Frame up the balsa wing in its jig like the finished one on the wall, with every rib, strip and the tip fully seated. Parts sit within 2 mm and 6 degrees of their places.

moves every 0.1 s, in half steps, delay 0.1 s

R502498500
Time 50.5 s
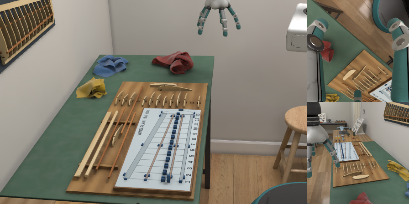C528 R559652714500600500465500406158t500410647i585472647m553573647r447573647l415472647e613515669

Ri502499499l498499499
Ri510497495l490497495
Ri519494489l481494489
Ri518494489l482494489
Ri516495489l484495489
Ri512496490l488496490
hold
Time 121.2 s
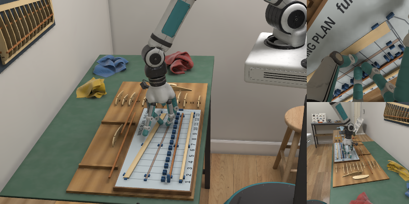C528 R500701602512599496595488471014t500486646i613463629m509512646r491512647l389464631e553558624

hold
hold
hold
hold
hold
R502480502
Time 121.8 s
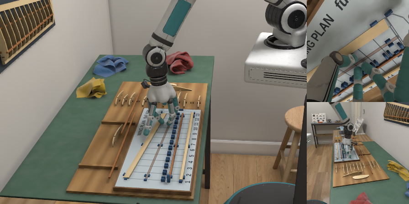C528 R501700601512599496595488471014t500485647i613463629m509512646r491512647l389464631e553558624

R500462504
R491448518500498502500
R476444539502494502500
R457458564504492504500
R442480581504492506500
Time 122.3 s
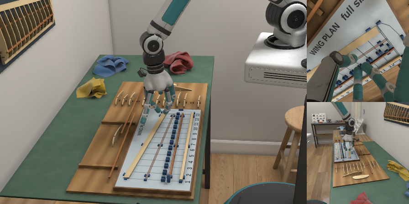C528 R495689609510600498596490474014t500485647i613463629m509512646r491512647l389464631e557553629

R438494589504492506500
R436498591506492506500
R438500591506492508500
R438502589506490508500
R440514585504490508500
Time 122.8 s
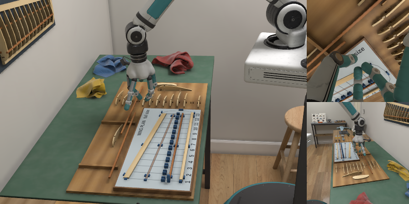C528 R478689633504600503598496481014t500485647i613463629m509512646r491512647l389464631e550558638

R446526577504492508500
R468540548
R491544516
R502530502
R504510500
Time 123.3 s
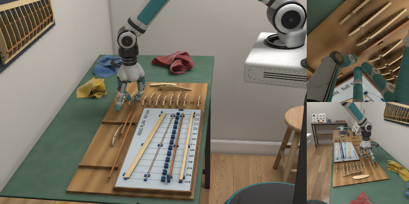C528 R470698644502600505599499485014t500485647i613463629m509512646r491512647l389464631e543566643

hold
hold
R502514500
R500528500
R500530502502500500500
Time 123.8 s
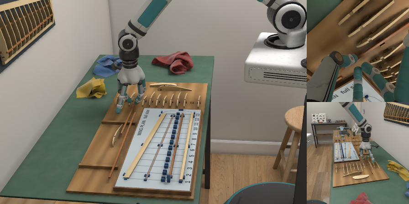C528 R470702644501600505599500485014t500485647i613463629m509512646r491512647l389464631e542568642

R500520502
hold
R502502500
hold
hold
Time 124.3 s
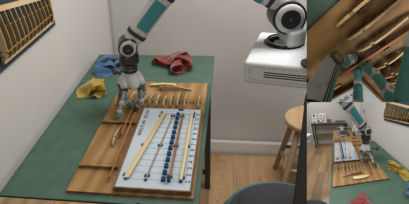C528 R469705644501600506599500485014t500485647i613463629m509512646r491512647l389464631e540569642

Rt500502500m500500501r501498500l498499498
R502496502t500505500m498497501r503495500
hold
Rt500505500m497495500r504495500
Rt500502500m496495499r504495501
Rt500500499m495494500r501499499
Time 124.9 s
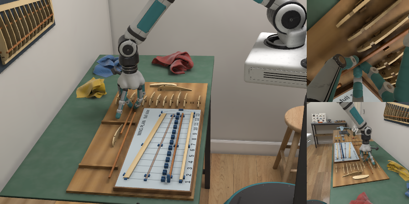C528 R469705644501600506599500485006t500490647i613463629m508509648r494509649l388464630e540569642

Rt500503499m497497499r503496497
Rt500507497i498501502m496496496r505494495l501500500
Rt500510495i494502505m495494494r507492494l503501503
Rt500511494m494493494r507491494l506502506
Ri494502505m494493494l507502505
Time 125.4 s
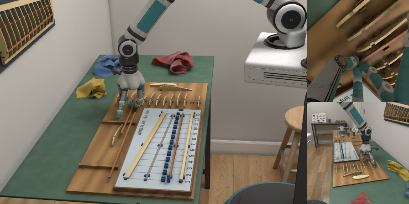C528 R469705644501600506599500485004t500491647i609465632m507508648r494508648l392465634e540569642

Rt500509495i502499498l498499498
Ri502499498m496495497r504494497l498499498
Ri502499498l498500498
Ri502500498m496495497r504494496l498500498
Ri502500498
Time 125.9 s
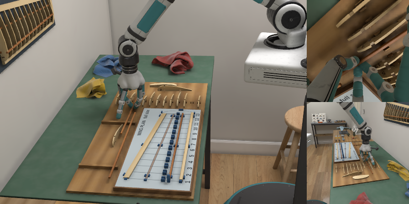C528 R469705644501600506599500485004t500491647i609464632m507509648r494509649l393465634e540569642

Rl498499498
Ri502499498r503495497l498499498
hold
hold
hold
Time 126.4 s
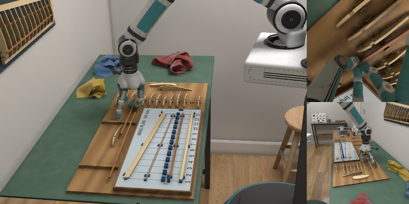C528 R469705644501600506599500485004t500491647i612464629m507509648r494509648l390464631e540569642

R502486502
R502472502
R502450500
R506436494
R520442461500502500500
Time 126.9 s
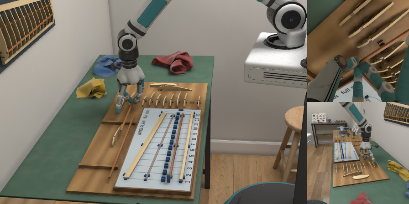C528 R469696643501600506599500485004t500491647i612464629m507509648r494509648l390464631e545564642

R537460426
R544478404502504500500
R545490400
R545498400500504498500
R545498402500504498500
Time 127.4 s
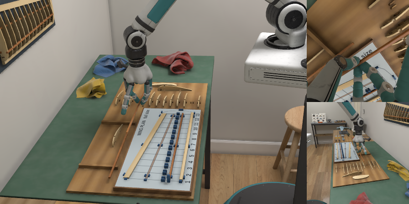C528 R480690619501600507598500482004t500491647i612464629m507509648r494509648l390464631e552558631

R545498400500504500500
R547498400500504500500
R547500400
R545502402500504500500
R545506402
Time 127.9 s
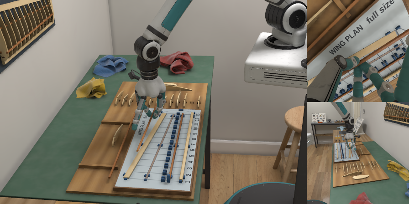C528 R492691592501600508598501478004t500491647i612464629m507509648r494509648l390464631e557557618

R542514408500504500500
R529526439
R517536469
R508524492
R504508500
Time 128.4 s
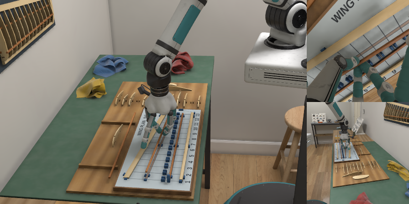C528 R498697578502600509597500476004t500491647i612464629m507509648r494509648l390464631e557560610

R502498502
hold
hold
R502504498
R500510496
R500510496498502500500
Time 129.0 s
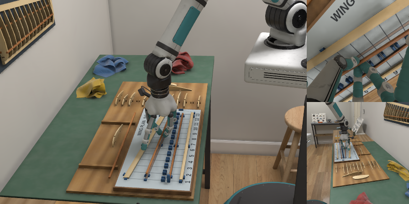C528 R498698577502600508597500477004t500491647i612464629m507509648r494509648l390464631e556562609

R502508498
R502508500
R502510500
hold
R502500500
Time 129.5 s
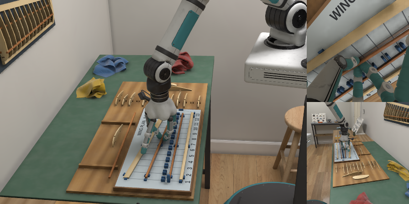C528 R498701577502600507597500476004t500491647i612464629m507509648r494509648l390464631e555563608

R502498498l498499498
Rm497496497r502496498
hold
R502498500
Rm497495497
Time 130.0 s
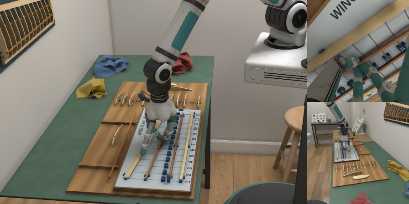C528 R498701576502600507597500476005t500492647i612464629m507509648r494509648l388464630e555563608

hold
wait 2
Rt500504498m498497499r501498499
Rt500501500m499500500r501500500
Rt500499500m500501500r500501500
Rr499501500
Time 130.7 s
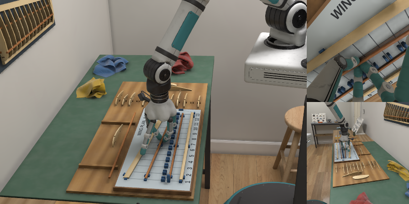C528 R498701576502600507597500476006t500491647i612464629m507510648r494510649l388463629e555564608

Rt500499499m501501499r499501500
Rr499502500
Rt500495500m503504500r496505500
Rt500495500m501502500r496505499
Rt500496500i501500500m500501499r496504498l499500500
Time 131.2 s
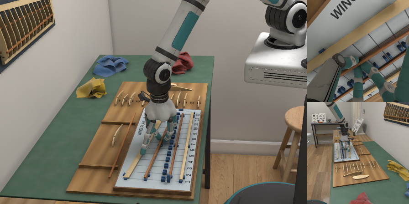C528 R498701576502600507597500476012t500487647i612464629m509512648r492512648l388463629e555564608

R502498502t500499500i500500501r499500499
Ri500500501r501498500
Ri500500501
hold
hold
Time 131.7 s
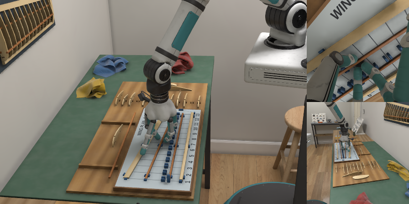C528 R498701576502600507597500476014t500485647i613463629m509512647r491513647l387463629e555564608

R502482500r501499499
R502464500t500501500i502499498m499499500
R502452502500508500500
R500452504500518500500
R492464502500528500500i500500499
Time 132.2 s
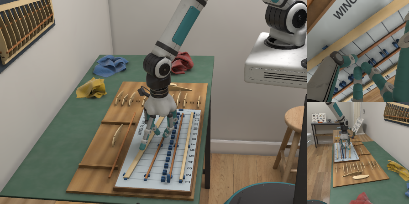C528 R498694576502600507596500472012t500486647i613463629m508512647r492511646l387463629e558559610

R488478505500534500500
R486488505498538500500
R484490507498540500500
R482492507500540500500i500500501
R482494507500538500500
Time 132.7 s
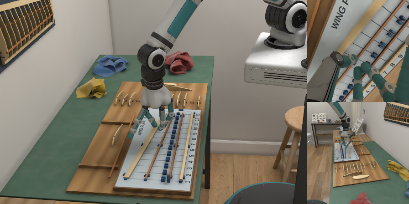C528 R493690577504600505581500442012t500486647i612463629m508511647r492511646l387463629e557559612

R484494507500538502500i500500501
R484494507500540502500
R484496507498540502500
R482496507498538500500
R482496507500538500500i501500499
